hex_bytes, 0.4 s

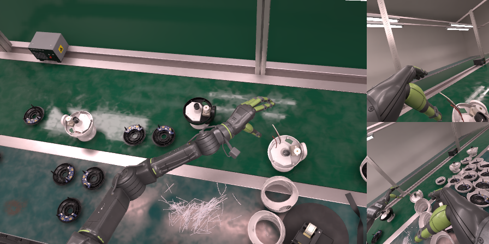R 103 992 125, -41 44 80, 90 4 44, 96, tips 15 -12 123, 21 106 124, 4 106 125, -13 107 122, -28 104 102. L 108 1060 588, 74 64 22, -39 66 -64, 96, tips 15 13 123, 21 -106 124, 4 -106 125, -13 -107 122, -28 -104 102. Camera 1266, -14 86 49, 99 16 0

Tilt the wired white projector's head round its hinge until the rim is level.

8008008008008008000008008008008008008008008008008008008008008008008618709DC800800800000800800800800800800800800800800800800800800800
